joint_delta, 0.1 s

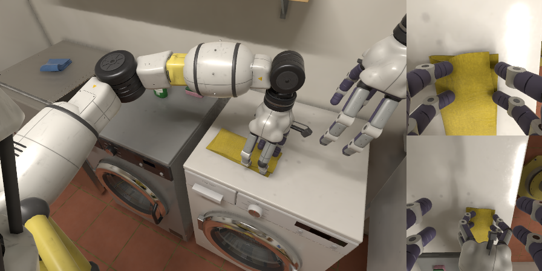R joints 111 10 -80 50 107 -108 -148, 823 -83 250, -4 17 -98, -97 -25 0, 149, tips 29 -87 234, 29 87 235, -29 88 235, -29 -88 234. L joints 104 18 -91 79 -76 97 -112, 741 85 34, -6 2 -100, -99 -10 6, 72, tips 30 47 235, 29 -50 235, -29 -49 235, -29 48 234. Torso joints 440. Camera 230 -129 704, 49 48 -73, 67 -74 -4

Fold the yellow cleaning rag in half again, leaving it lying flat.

R500500500500500500500501t500499500i500500500m500500500r500500500 L497493500481507509489491t500496500i500505500m500504500r500497500
